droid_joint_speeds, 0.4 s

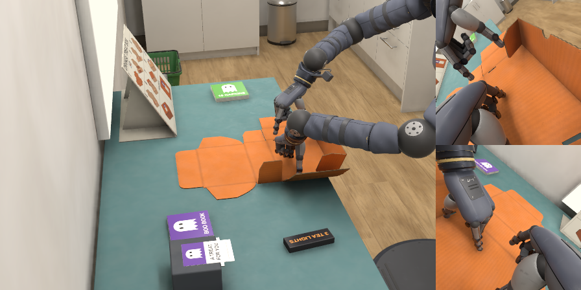R joints 49 39 -66 103 39 -60 46, 549 -95 73, -4 13 -99, 95 30 0, 60, tips 15 -4 125, 15 98 126, 6 44 74, -10 40 66, -21 39 60. L joints 54 20 -67 68 85 -60 -55, 559 26 12, 1 0 -100, -4 100 0, 73, tips 15 13 122, 15 -105 124, 6 -44 74, -10 -41 66, -22 -39 60. Torso joints 745. Base. Camera 875 1506 952, -5 -87 -50, -100 8 -4

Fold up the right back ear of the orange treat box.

[0.10, 0.11, 0.08, -0.34, 0.37, 0.20, -0.44, 0.61, -0.002, 0.040, -0.031, 0.002, -0.049, -0.044, 0.000, 0.000, 0.000, 0.000, 0.000, 0.000, 0.000, 0.000, 0.000, 0.00, 0.00, 0.00, 0.00, 0.00, 0.00, 0.00, 0.39, 0.000, 0.000, 0.000, 0.003, 0.000, -0.001, 0.000, 0.000, 0.000, 0.000, 0.000, 0.000, 0.000, 0.000, 0.000, 0.000, 0.000, 0.000, 0.000]
